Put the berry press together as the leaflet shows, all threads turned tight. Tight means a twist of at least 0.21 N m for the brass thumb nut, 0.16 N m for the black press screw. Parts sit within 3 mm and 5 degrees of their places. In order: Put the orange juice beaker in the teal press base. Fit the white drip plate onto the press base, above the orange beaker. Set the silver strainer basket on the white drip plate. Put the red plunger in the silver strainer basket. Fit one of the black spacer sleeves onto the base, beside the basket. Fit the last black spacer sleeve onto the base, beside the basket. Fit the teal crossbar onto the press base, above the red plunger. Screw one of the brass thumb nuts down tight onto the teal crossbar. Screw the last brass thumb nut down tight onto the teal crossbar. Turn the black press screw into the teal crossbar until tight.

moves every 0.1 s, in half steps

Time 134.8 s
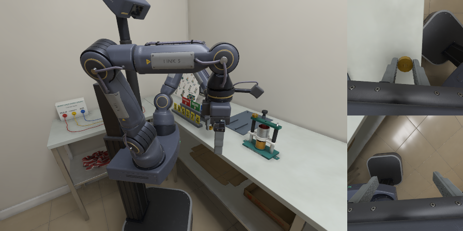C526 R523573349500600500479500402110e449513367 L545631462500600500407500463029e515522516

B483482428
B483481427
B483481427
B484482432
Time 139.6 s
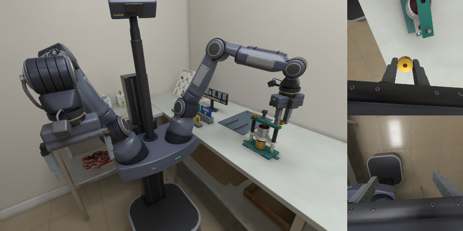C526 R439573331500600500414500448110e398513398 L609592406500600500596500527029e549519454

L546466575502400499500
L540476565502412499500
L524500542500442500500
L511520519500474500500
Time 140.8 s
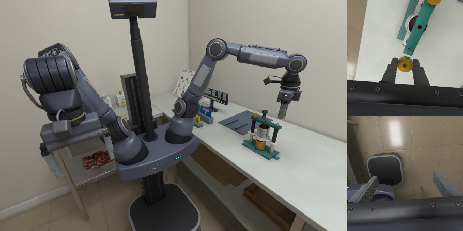C526 R439573331500600500414500448110e398513398 L616591417500600500568500573029e549519456

hold
L498498501
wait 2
L499498510
L500498516
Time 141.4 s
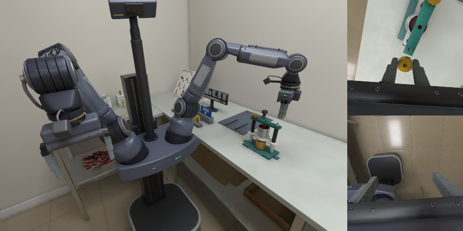C526 R439573331500600500414500448110e398513398 L616591417500600500568500573029e549518456

L502498520
L501498518
L500498512
L499498505
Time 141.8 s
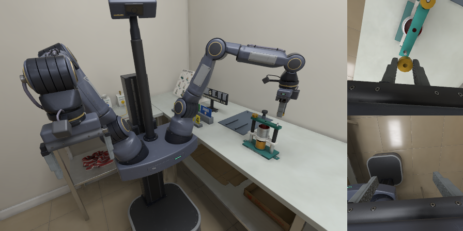C526 R439573331500600500414500448110e398513398 L616591421500600500568500573029e548518457

hold
hold
L498514501
L498528501
L497534502
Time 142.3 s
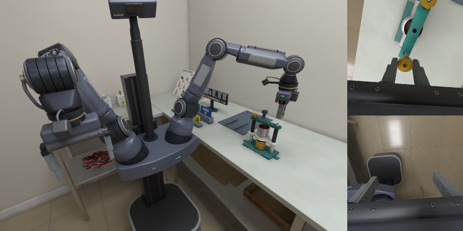C526 R439573331500600500414500448110e398513398 L616594421500600500568500573029e549518457

L499530503
L499526503
L498522501
L498516501
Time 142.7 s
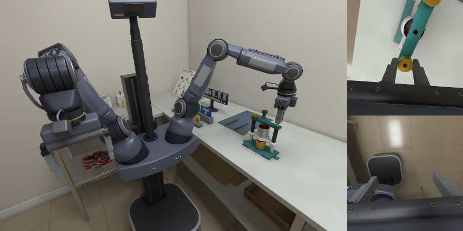C526 R439573331500600500414500448110e398513398 L616600421500600500568500573029e550519456

L498512501
L498506501
hold
hold
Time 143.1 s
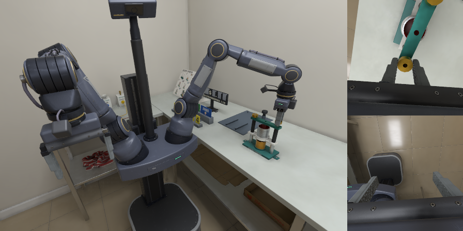C526 R439573331500600500414500448110e398513398 L616602421500600500568500573029e550519455

L498504501
L498510501500508500500
L498508501500548500500e508502509
L498502501500592500500
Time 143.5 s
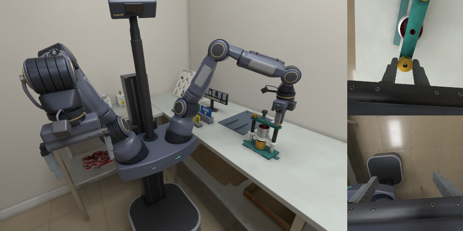C526 R439573331500600500414500448110e398513398 L616603421500600500583500556029e551520456

L498500501500612500500
L498500501500620500500
L498500501500618500500
L498500501498620501500
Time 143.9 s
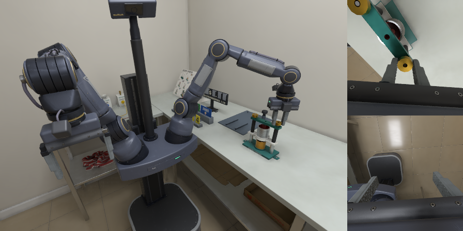C526 R439573331500600500414500448110e398513398 L616603421500600500597500474029e552520459

L498500501498618501500
L498500501500618500500
L499500503500618500500
L499500503500618500500
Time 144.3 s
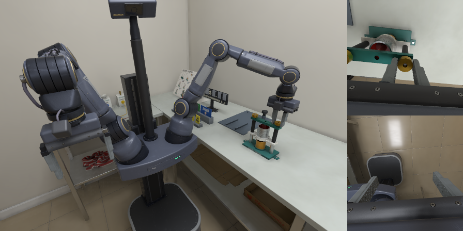C526 R439573331500600500414500448110e398513398 L616603421500600500543500410029e553520461

L499500503500618500500
L499500503500620500500
L499500503500618500500
L499500503500620500500
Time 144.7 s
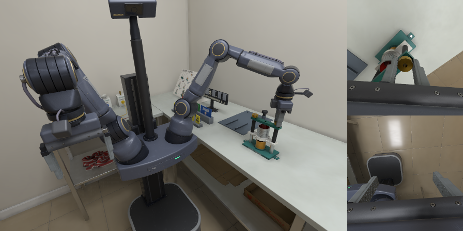C526 R439573331500600500414500448110e398513398 L616604421500600500460500408029e554521463

L499500503500618500500
L499500503500620500500
L499500503500618500500
L499500503500622500500
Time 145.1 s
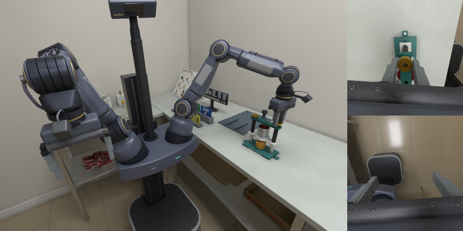C526 R439573331500600500414500448110e398513398 L616604421500600500404500471029e555521465

L499500503500620500500
L499500503500618500500e511508512
L500500500500620500500
L500500500500620500500
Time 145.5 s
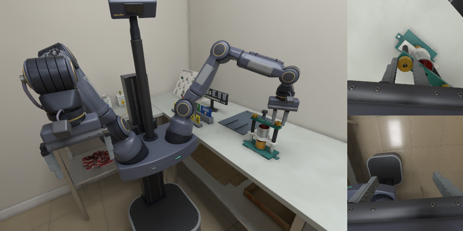C526 R439573331500600500414500448110e398513398 L616604421500600500410500544029e557523467

L500500500500620500500
L500500500500620500500
L498498501500618500500
L498498501500620500500
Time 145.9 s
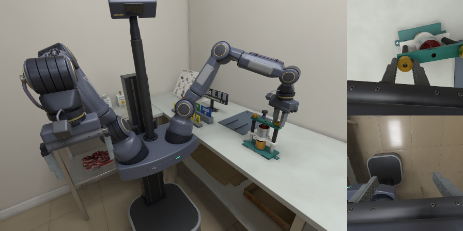C526 R439573331500600500414500448110e398513398 L616604421500600500476500597029e558524469

L498498501500618500500
L498498501500614500500
L498498501500572500500
L498498501500526500500
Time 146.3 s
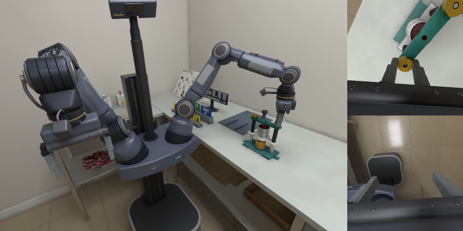C526 R439573331500600500414500448110e398513398 L616604421500600500548500588029e559524470

hold
hold
L499498503500500500510
L499498503500500500507
hold
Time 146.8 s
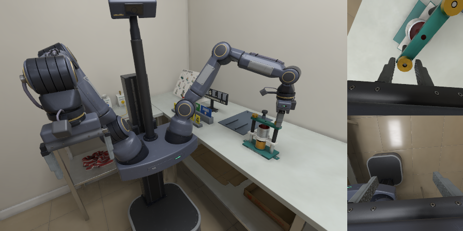C526 R439573331500600500414500448110e398513398 L616604421500600500548500588039e559525470

hold
L498500501500492500500
L497500499500454500500
L496498500500410500500
